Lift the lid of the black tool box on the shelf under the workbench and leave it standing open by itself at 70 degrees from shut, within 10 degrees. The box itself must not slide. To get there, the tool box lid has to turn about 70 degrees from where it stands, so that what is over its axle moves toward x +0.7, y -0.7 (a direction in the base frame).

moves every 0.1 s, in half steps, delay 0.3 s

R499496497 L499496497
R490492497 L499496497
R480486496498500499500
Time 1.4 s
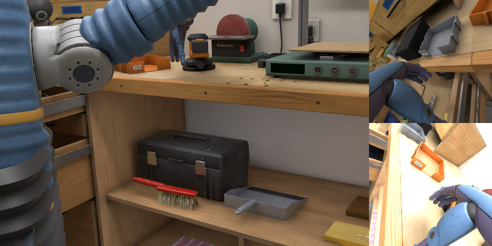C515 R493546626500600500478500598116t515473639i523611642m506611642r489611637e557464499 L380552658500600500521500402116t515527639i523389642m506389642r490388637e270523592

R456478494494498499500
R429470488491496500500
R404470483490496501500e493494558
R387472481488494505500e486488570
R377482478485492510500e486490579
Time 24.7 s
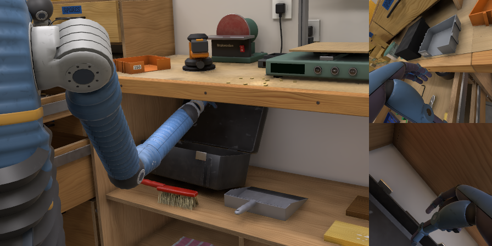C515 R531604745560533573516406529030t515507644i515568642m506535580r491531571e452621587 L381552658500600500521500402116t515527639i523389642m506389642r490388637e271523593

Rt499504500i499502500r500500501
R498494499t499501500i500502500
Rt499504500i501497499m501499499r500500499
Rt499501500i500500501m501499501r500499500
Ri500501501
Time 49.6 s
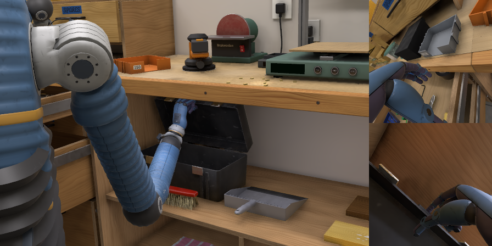C515 R505602714561481577489402485020t517518644i515570642m506535582r491532570e462641555 L381552658500600500521500402116t515527639i523389642m506389642r490388637e271523593

R492496489t498491498i500503500
R486498481t498494498i499500500
R476502469t499491498i500503500e496512475
R466504458t499495499i500499500e489518462
R458504445t498491498i500504500m500500499
R451504436t498496499i500499500
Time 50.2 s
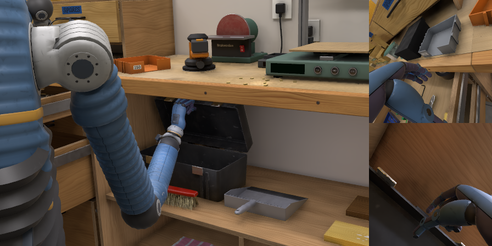C515 R502603711561481577489402485022t517516644i515572642m506535582r491532570e461643551 L381552658500600500521500402116t515527639i523389642m506389642r490388637e271523593

R446504429t498493499i500503500
R444502428t499496499i500501500e478524433
R446502429t499493499i500504500m501500499e503518433
R451502436t499497500i500501500e524512440
R460500448t499494499i500503500e532506454
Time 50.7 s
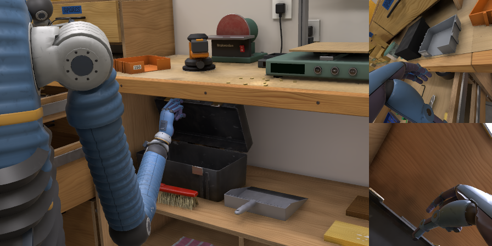C515 R489605694561482577489402486029t516510644i515575642m506534582r491532570e453650534 L380552658500600500521500402116t515527639i523389642m506389642r490388637e271523593

R470500463t499497500i500501500m500500499e531504469
R481498476t499495499i500504500e526500482
R487496486t499493499i500507500e518498492
Rt499490498i500510500e510498499
R497496496t499489498i500511500
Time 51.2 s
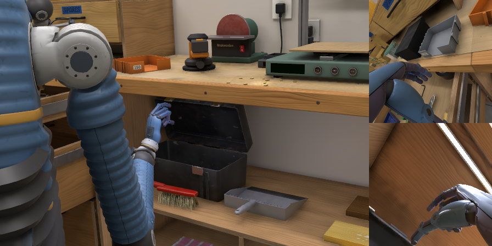C515 R480606682561482577489402485036t516505644i515578642m506534581r491532570e459652522 L381552658500600500521500402116t515527639i523389642m506389642r490388637e271523593

Rt499488500i500509500
Rt500491501
Rt500495501
Rt500500501
hold
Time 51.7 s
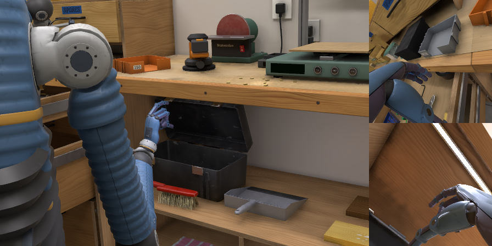C515 R479606681561481577489402485058t514490643i515592642m506534580r491532570e461652522 L381552658500600500521500402116t515527639i523389642m506389642r490388637e271523593

R500496500t500501500
hold
hold
R499496497
hold
hold
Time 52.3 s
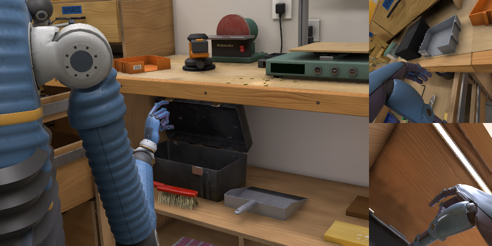C515 R479606681561481577489402485060t515489643i515593642m506534580r491532570e461652522 L381552658500600500521500402116t515527639i523389642m506389642r490388637e271523593

hold
hold
hold
hold
hold
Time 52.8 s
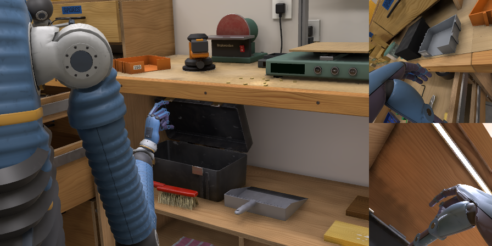C515 R479606681561481577489402485060t515489643i515593642m506534580r491532570e461652522 L381552658500600500521500402116t515527639i523389642m506389642r490388637e271523593

hold
hold
hold
hold
hold
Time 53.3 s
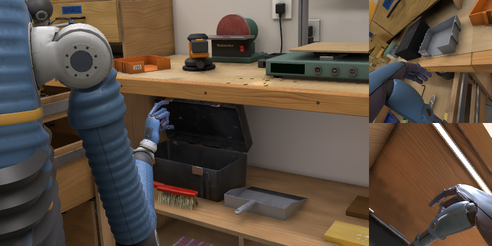C515 R479606681561481577489402485060t515489643i515593642m506534580r491532570e461652522 L381552658500600500521500402116t515527639i523389642m506389642r490388637e271523593

done
